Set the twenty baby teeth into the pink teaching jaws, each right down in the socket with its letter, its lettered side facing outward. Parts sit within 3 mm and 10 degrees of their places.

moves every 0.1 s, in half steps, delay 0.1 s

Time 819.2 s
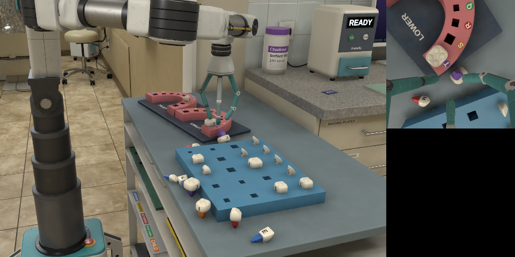C521 R524607545500600500575500434041t500473699i523513699m477513699e487522465

R559498343500586500500t500506499i493496499m507496498e438496411
R559496343499586498500t500501500i499500500m502499500
R557496344497586499500t500505499i494496499m507496499
R559496343497586499500t500497501i503502501m497502501
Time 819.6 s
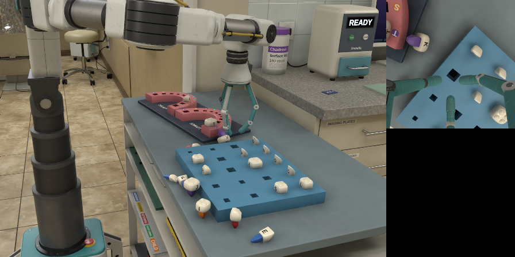C521 R533607523500600501543500410034t500476699i520512698m480511699e479521454

R559496343500588500500m497502501
R559498343500588500500t500497501
R559498343500586500500
R559498343497586499500
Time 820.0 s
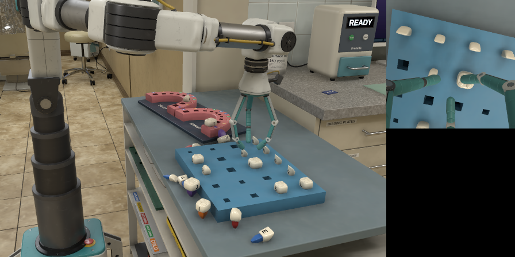C521 R543607494500600501490501401039t500474700i522513699m478513700e470522444

R557496349497584499500e483498484
R554494355499582498500e494496492
R547496372499570498500
R538496398499556498500
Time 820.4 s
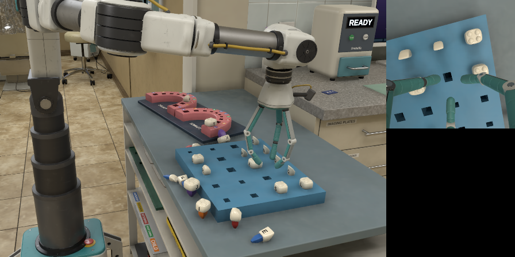C521 R551607473499600501452500412039t500474700i522513699m478513700e468522442

R526498429499538498500
R511496462499522498500
R503496485
hold
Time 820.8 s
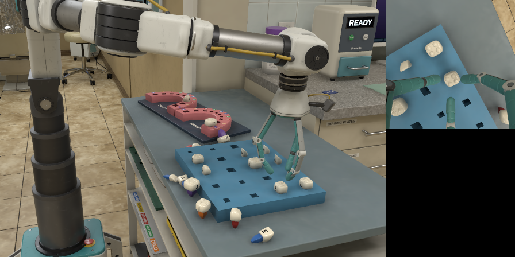C521 R555607461500600501434501425039t500474700i522513699m478513700e468522442

hold
hold
R496516502
R496534502498502501500
R496548502
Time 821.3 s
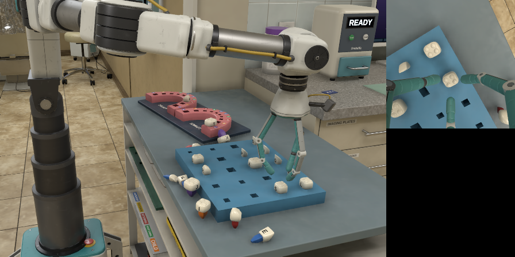C521 R555607461500600500434501425039t500474700i522513699m478513700e467522442

R496550502t500503500i498499500m503498500
R497538504t500505500i496498500m505497500
R496524502t500505500
R496510502t500505500i496498500m505497500
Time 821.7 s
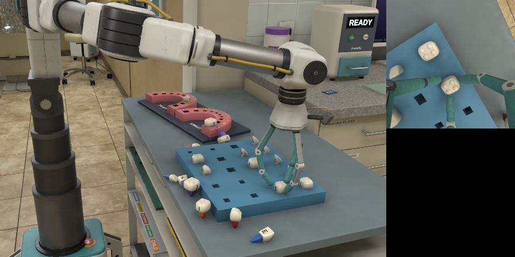C521 R555615461499600500433499426034t500477700i521512699m480512700e469524443

Rt500505500i496498500m505497500
Rt500505500i497498500
Rt500502499m503498499
Rt500507497i492495497m509495496
Rt500511496i486492495m514491494
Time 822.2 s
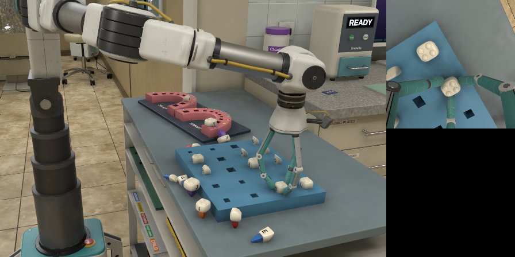C521 R555617461500600500433500426026t500481700i518511700m484510700e469525443

R498484501t500513496i485491494m516490494
R498460501
R495432512499494498500
R488410529499484498500
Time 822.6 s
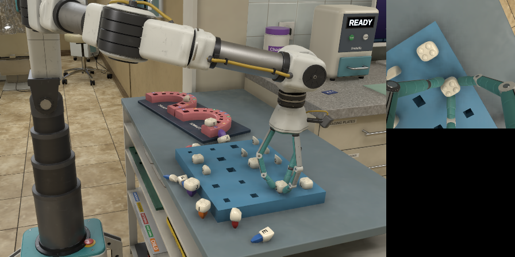C521 R555615461500600500433500426024t500482699i516510699m485509699e469524443

R478416564500464500500
R466442605500440500500t500508497i491495497m510492496
R454470638500420500500
R447488655500408500500t500508498e521494518
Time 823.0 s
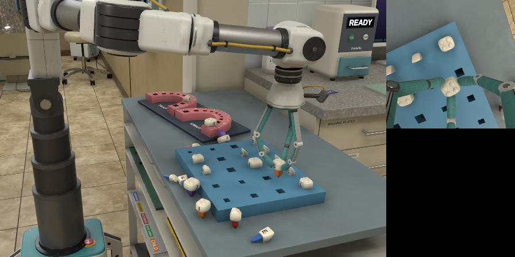C521 R553603469500600500445500416024t500482699i516510699m485509699e467521442

R445494664500404500500m510492496e528494526
R445496664501402502500e538494536
R445498664501404502500
R445498664501404502500
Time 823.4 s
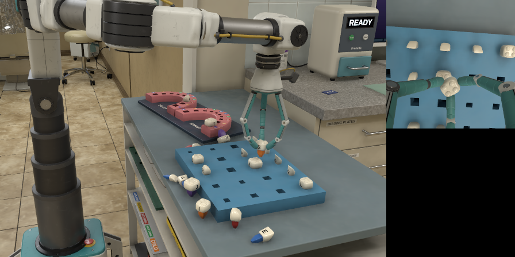C521 R546602494501600499493499400024t500481699i516510699m485509699e471520445

R445498664500404500500
R445496664500402500500
R445496664500402500500
R445498664500404500500e560498586
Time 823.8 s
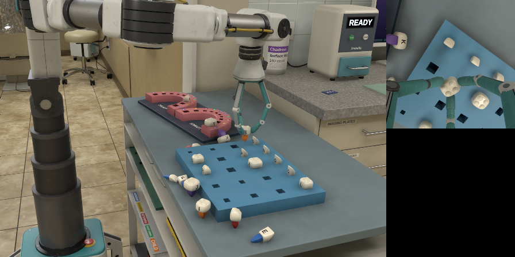C521 R537602523501600499551499414024t500481699i516510699m485509699e482520457

R445498664500404500500e558498591
R447498663501404502500e557496601
R448496660501406502500
R448498653501410502500
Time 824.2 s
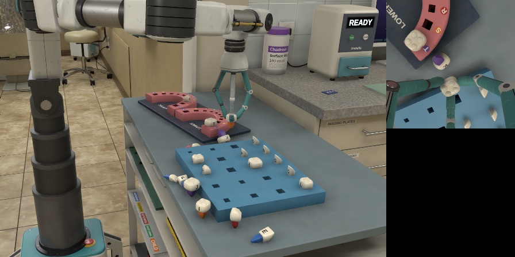C521 R531603546501600499584499446024t500481699i516510699m485509699e489519468

R456506628500424500500
R466522593500444500500
R480526556502466499500
hold
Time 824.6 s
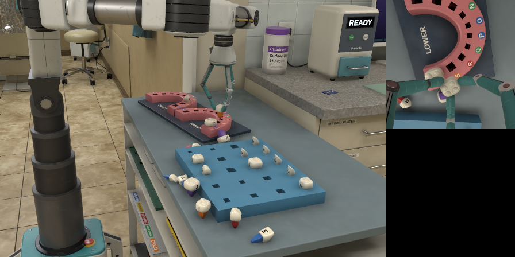C521 R524604567500600499599500488024t500481699i516510699m485509699e496520484

R494508510
hold
hold
Ri491494497m509492496
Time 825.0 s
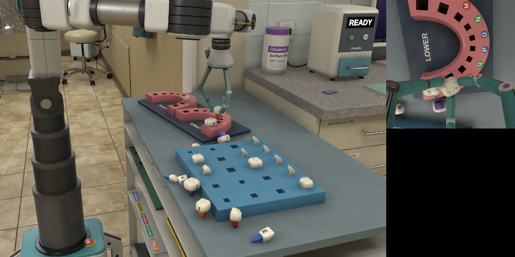C521 R523606571501600500600499495024t500481699i516510699m485509699e497521487

R498500501
R498514501
R500530500498500501500
R500542500
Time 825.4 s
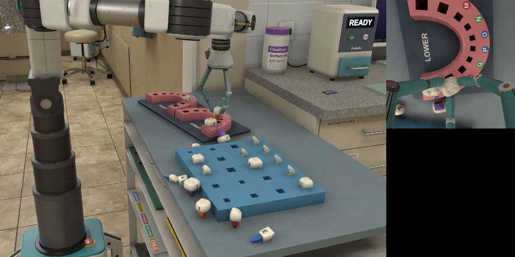C521 R523607571500600500600500495024t500481699i516510699m485509699e497522487

R500544500t500507498i494495498m507494498
R498534501t500502499i498498499m502498499
Rt500499500i500501500m499500500
R498508501t500499500i501501500m499501500
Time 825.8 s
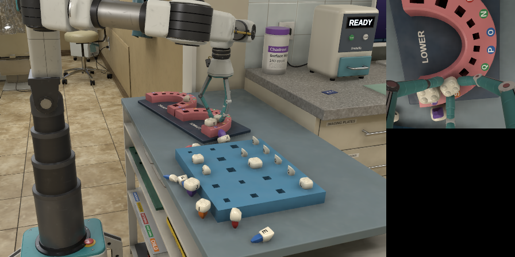C521 R524614571500600500600500495025t500480699i517510699m484509699e497525488

Rt500498500i502501500m498501500
Rt500498500i502501500m498501500
Rt500494500i505503500m494503500
Rm495503500
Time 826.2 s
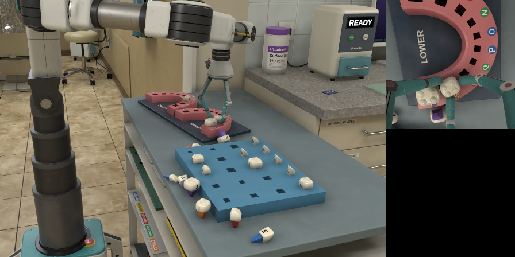C521 R524615570500600500600500495031t500478699i519511699m482510699e497526488

R496496502m496503500
hold
hold
R496496502
Ri501500500
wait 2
R496474500
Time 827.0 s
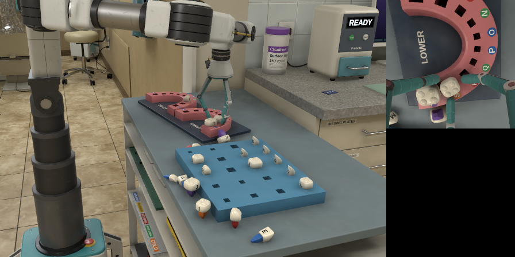C521 R524615571500600500600500495041t500473699i524513699m477514699e497525488

R496452493500506500500
R494446463500528500500
R488456427500556500500t500502500i498499500m502499500
R483474393500580500500t500505500i497498500m504498500e462484400
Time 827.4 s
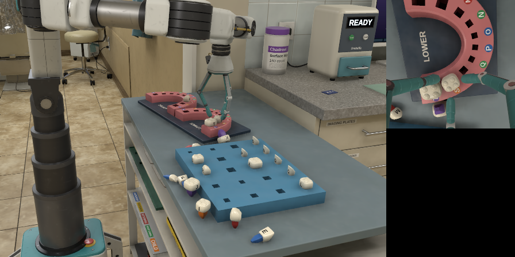C521 R523610569500600500600500491041t500473699i524514699m477514699e497523486

R483486375500594500500e451490388
R482492369500600500500t500501500e443494385
R481498367500602500500t500505499i493496499m507495498e435496383
R481498367500602500500t500501500i500500501m501499500
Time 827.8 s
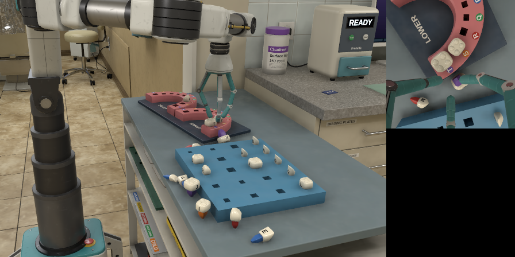C521 R521607551500600500585500447033t500477699i521512699m481512699e490521469

R481498367500602500500t500505499i495498499m505497499
R479496368500602500500t500498501i502501501m496502501
R479496368498602501500
R479496368498602501500
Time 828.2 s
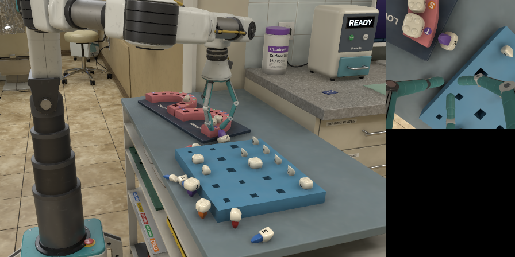C521 R518607530501600501544500410025t500481699i517510699m484509699e477521452

R482498369498602501500i501501500
R481498367498602501500
R481498367500600500500
R482496369500600500500
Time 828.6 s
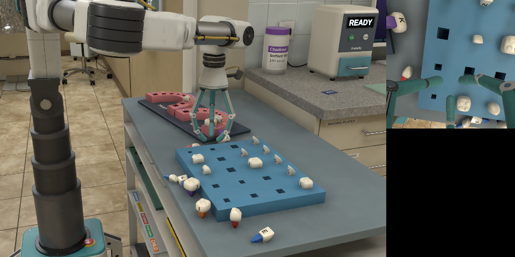C521 R515607509500600500489500401031t500478700i519511699m481511699e462522438

R483496375500596500500
R483498393498582501500
R487500416497564499500
R491498450497540499500
